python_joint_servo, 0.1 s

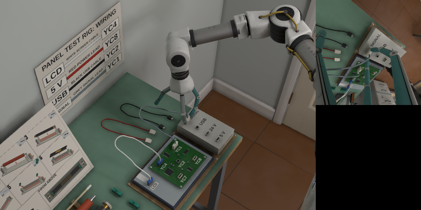R joints 96 49 -108 82 -77 84 37, 528 -247 81, -19 4 -98, -98 10 19, 98, tips 0 -132 181, 17 5 202, -17 4 202. Torso joints 391. Base. Camera 142 731 1437, 29 -56 -78, -89 -46 0
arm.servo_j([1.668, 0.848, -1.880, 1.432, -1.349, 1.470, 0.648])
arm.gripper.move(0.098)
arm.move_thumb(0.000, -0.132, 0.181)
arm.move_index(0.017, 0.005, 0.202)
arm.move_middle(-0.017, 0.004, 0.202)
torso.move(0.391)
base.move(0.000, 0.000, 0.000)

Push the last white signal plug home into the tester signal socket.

arm.servo_j([1.667, 0.850, -1.880, 1.433, -1.351, 1.468, 0.647])
arm.gripper.move(0.083)
arm.move_thumb(0.000, -0.131, 0.181)
arm.move_index(-0.003, 0.001, 0.196)
arm.move_middle(0.004, 0.002, 0.196)
